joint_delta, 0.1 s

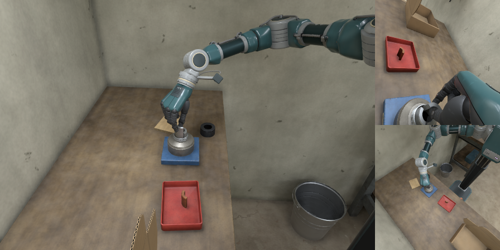R joints 64 64 -77 90 105 -46 -39, 560 -248 973, 1 7 -100, 61 79 6, 0, tips 15 38 124, 16 56 125, 7 45 63, -10 43 56, -22 42 51. Torso joints 792. Base. Camera 521 442 1486, 1 -81 -59, -100 -2 1

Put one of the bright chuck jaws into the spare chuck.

R500495499497496502503500t501508498i501492497m500500501r500500500l500500500 B500500500
